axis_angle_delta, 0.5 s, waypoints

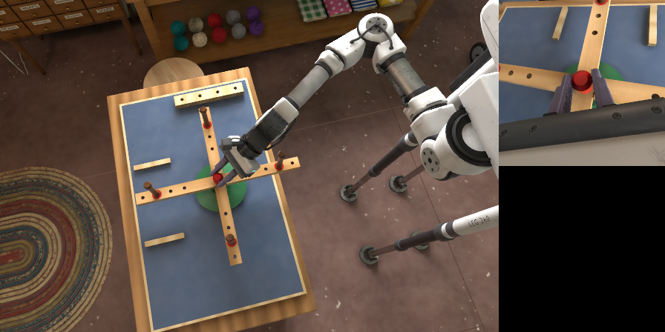R 779 -125 106, 72 27 -64, 36 -93 1, 29. Base. Camera 756 177 1062, -7 -31 -95, -97 22 0

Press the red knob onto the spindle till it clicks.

position: 0.0 0.0 -1.8; rotation: -0.15 0.99 -0.08 0.7; gripper: 0.0
